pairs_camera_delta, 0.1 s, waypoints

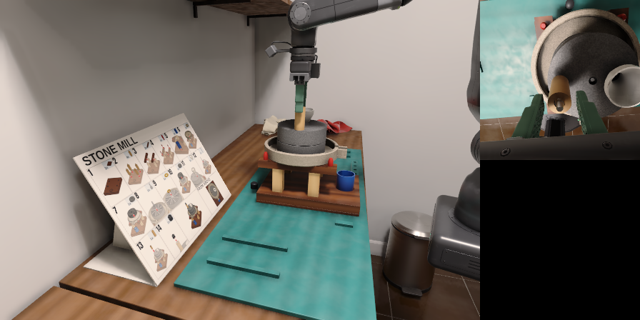R 166 -147 844, 2 94 35, 32 -34 88, 38. Camera 1258, -2 -94 -35

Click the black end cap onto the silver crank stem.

position x=-11 y=-28 z=-10 rotation rx=+0.2 ry=-0.1 rz=+0.5
